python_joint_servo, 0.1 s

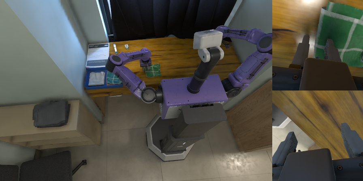R joints 167 24 5 115 -8 -62 -29, 452 -273 213, 4 7 -100, 86 -50 0, 90. L joints 114 46 47 108 -60 -71 73, 474 214 33, -1 -3 -100, 0 -100 3, 33. Torso joints 667. Base. Camera -342 318 1179, 47 0 -88, -8 -100 -4
right.servo_j([2.912, 0.413, 0.082, 2.010, -0.146, -1.081, -0.505])
right.gripper.move(0.090)
left.servo_j([1.983, 0.797, 0.813, 1.884, -1.048, -1.231, 1.267])
left.gripper.move(0.033)
torso.move(0.667)
base.move(0.000, 0.000, 0.000)

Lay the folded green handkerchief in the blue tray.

right.servo_j([2.913, 0.412, 0.083, 2.011, -0.146, -1.081, -0.504])
left.servo_j([1.955, 0.792, 0.802, 1.872, -1.079, -1.196, 1.253])
